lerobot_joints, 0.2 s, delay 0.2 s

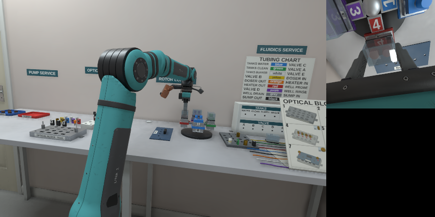R joints 36 9 84 0 87 -109, 618 -405 134, 0 0 -100, -96 29 0, 57. Base. Camera -320 -126 312, 97 -15 -17, -14 -99 5
{"j1.pos": 36.0, "j2.pos": 9.0, "j3.pos": 83.8, "j4.pos": 0.1, "j5.pos": 87.0, "j6.pos": -109.0, "grip.pos": 52, "forward.pos": 0.0, "left.pos": 0.0, "turn_left.pos": 0.0}

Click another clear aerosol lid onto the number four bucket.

{"j1.pos": 36.1, "j2.pos": 9.1, "j3.pos": 82.6, "j4.pos": 0.2, "j5.pos": 88.5, "j6.pos": -109.0, "grip.pos": 43, "forward.pos": -0.1, "left.pos": 0.2, "turn_left.pos": 0.0}
